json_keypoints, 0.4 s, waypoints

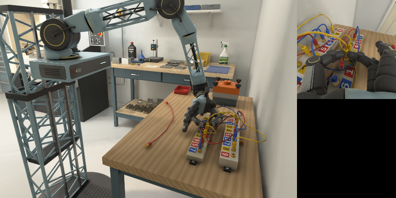R 732 58 939, 22 -91 -34, -97 -24 0, 4, tips 0 -16 160, 30 94 176, 0 12 161, -30 94 176. Base. Camera 752 -766 1350, -31 88 -35, 94 33 0
{"arm": {"points": [705.2, 167.1, 980.3, 743.7, 60.5, 939.1, 720.0, 54.7, 939.2], "thumb": [0.0, -16.0, 159.6], "index": [30.3, 93.9, 176.2], "middle": [0.0, 11.7, 161.1], "ring": [-30.3, 94.0, 176.3]}, "base": [0.0, 0.0, 0.000]}

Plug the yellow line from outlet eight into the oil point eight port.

{"arm": {"points": [704.7, 167.2, 974.0, 741.1, 59.9, 933.0, 721.7, 55.2, 933.1], "thumb": [0.0, -3.0, 151.8], "index": [30.3, 93.7, 177.2], "middle": [0.0, -6.3, 150.0], "ring": [-30.3, 92.7, 177.2]}}
